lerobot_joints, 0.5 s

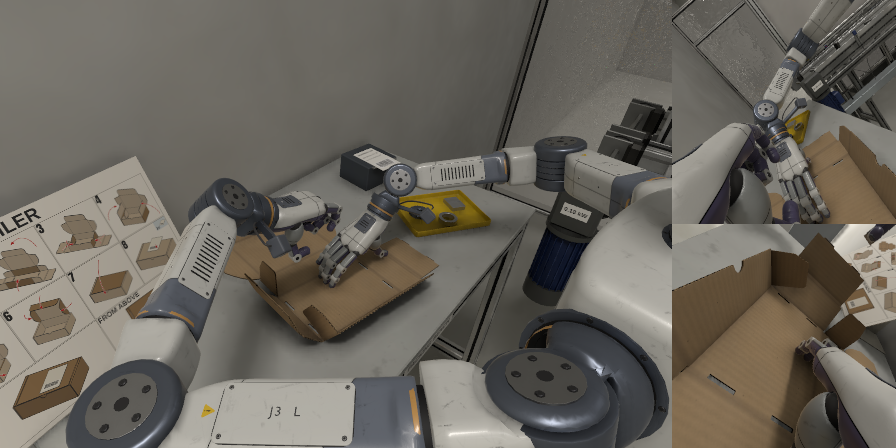R joints 75 36 -93 82 111 -51 -57, 556 -85 -3, 2 2 -100, 0 100 2, 96, tips 14 -37 105, 22 130 106, 4 131 108, -12 131 104, -31 125 83. L joints 73 47 -74 95 129 -53 -59, 523 64 169, 0 -43 -90, 0 90 -43, 29, tips 16 -17 107, 16 -77 107, 6 -44 74, -10 -40 66, -22 -39 59. Torso joints 687. Base. Camera 32 507 675, 59 -57 -57, -66 -75 7
{"right_j1.pos": 75.1, "right_j2.pos": 36.2, "right_j3.pos": -92.5, "right_j4.pos": 82.4, "right_j5.pos": 110.6, "right_j6.pos": -51.2, "right_j7.pos": -57.0, "right_grip.pos": 100, "right_thumb_x.pos": 14.5, "right_thumb_y.pos": -36.6, "right_thumb_z.pos": 105.1, "right_index_x.pos": 21.5, "right_index_y.pos": 129.7, "right_index_z.pos": 106.4, "right_middle_x.pos": 4.0, "right_middle_y.pos": 130.8, "right_middle_z.pos": 107.7, "right_ring_x.pos": -12.1, "right_ring_y.pos": 130.8, "right_ring_z.pos": 104.2, "right_little_x.pos": -30.6, "right_little_y.pos": 125.0, "right_little_z.pos": 83.2, "left_j1.pos": 73.5, "left_j2.pos": 46.9, "left_j3.pos": -73.6, "left_j4.pos": 95.4, "left_j5.pos": 129.2, "left_j6.pos": -53.2, "left_j7.pos": -59.2, "left_grip.pos": 30, "left_thumb_x.pos": 16.5, "left_thumb_y.pos": -16.5, "left_thumb_z.pos": 106.7, "left_index_x.pos": 16.1, "left_index_y.pos": -77.0, "left_index_z.pos": 107.4, "left_middle_x.pos": 6.2, "left_middle_y.pos": -43.7, "left_middle_z.pos": 74.1, "left_ring_x.pos": -9.9, "left_ring_y.pos": -39.9, "left_ring_z.pos": 65.7, "left_little_x.pos": -21.6, "left_little_y.pos": -39.3, "left_little_z.pos": 59.4, "t1.pos": 686.9, "forward.pos": 0.0, "left.pos": 0.0, "turn_left.pos": 0.0}

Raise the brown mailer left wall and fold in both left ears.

{"right_j1.pos": 76.2, "right_j2.pos": 37.1, "right_j3.pos": -92.5, "right_j4.pos": 82.3, "right_j5.pos": 111.9, "right_j6.pos": -54.2, "right_j7.pos": -56.6, "right_grip.pos": 100, "right_thumb_x.pos": 15.2, "right_thumb_y.pos": -36.9, "right_thumb_z.pos": 104.0, "right_index_x.pos": 21.4, "right_index_y.pos": 129.8, "right_index_z.pos": 106.4, "right_middle_x.pos": 2.9, "right_middle_y.pos": 108.2, "right_middle_z.pos": 118.8, "right_ring_x.pos": -12.1, "right_ring_y.pos": 130.8, "right_ring_z.pos": 104.1, "right_little_x.pos": -30.4, "right_little_y.pos": 125.1, "right_little_z.pos": 83.1, "left_j1.pos": 89.6, "left_j2.pos": 47.4, "left_j3.pos": -91.3, "left_j4.pos": 109.3, "left_j5.pos": 95.5, "left_j6.pos": -39.8, "left_j7.pos": -4.1, "left_grip.pos": 46, "left_thumb_x.pos": 16.3, "left_thumb_y.pos": -5.8, "left_thumb_z.pos": 122.5, "left_index_x.pos": 15.0, "left_index_y.pos": -88.1, "left_index_z.pos": 123.7, "left_middle_x.pos": 6.2, "left_middle_y.pos": -43.2, "left_middle_z.pos": 74.5, "left_ring_x.pos": -10.2, "left_ring_y.pos": -40.0, "left_ring_z.pos": 66.3, "left_little_x.pos": -21.2, "left_little_y.pos": -39.4, "left_little_z.pos": 60.1, "t1.pos": 686.3, "forward.pos": 0.0, "left.pos": 0.0, "turn_left.pos": 0.0}
